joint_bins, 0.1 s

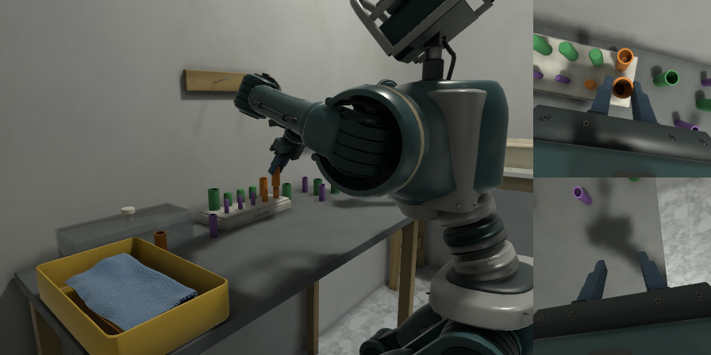R joints -4 91 26 127 -85 95 38, 352 -370 183, 24 0 -97, 1 -100 0, 47. L joints 107 -8 -106 74 -104 73 86, 548 -113 137, 57 1 -82, 1 -100 0, 27. Torso joints 287. Base. Camera -237 741 345, 68 -70 -20, -72 -69 -2

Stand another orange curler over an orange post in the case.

128 128 128 128 128 128 128 110 128 128 128 128 128 128 128 53 128 128 128 128
